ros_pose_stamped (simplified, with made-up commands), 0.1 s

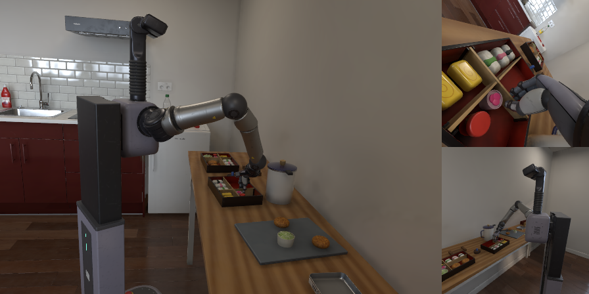R 450 -232 37, 7 5 -100, 36 93 8, 1, tips 13 32 105, 20 45 105, 5 45 105, -8 35 49. Base. Camera -468 -1162 557, 62 75 -25, 78 -62 7
pose: {position: {x: 0.4499, y: -0.2323, z: 0.0366}, orientation: {x: 0.185, y: 0.982, z: 0.033, w: 0.030}}
gripper: {position: 0.0009}
thumb: {thumb_x: 0.0131, thumb_y: 0.0318, thumb_z: 0.1046}
index: {index_x: 0.0198, index_y: 0.0454, index_z: 0.1049}
middle: {middle_x: 0.0051, middle_y: 0.0451, middle_z: 0.1054}
ring: {ring_x: -0.0082, ring_y: 0.0349, ring_z: 0.0495}
base: {forward: 0.0000, left: 0.0000, turn_left: 0.000}

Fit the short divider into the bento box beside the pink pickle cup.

pose: {position: {x: 0.4493, y: -0.2323, z: 0.0337}, orientation: {x: 0.185, y: 0.982, z: 0.036, w: 0.027}}
gripper: {position: 0.0000}
thumb: {thumb_x: 0.0132, thumb_y: 0.0366, thumb_z: 0.1033}
index: {index_x: 0.0191, index_y: 0.0427, index_z: 0.1040}
middle: {middle_x: 0.0050, middle_y: 0.0423, middle_z: 0.1042}
ring: {ring_x: -0.0082, ring_y: 0.0350, ring_z: 0.0503}
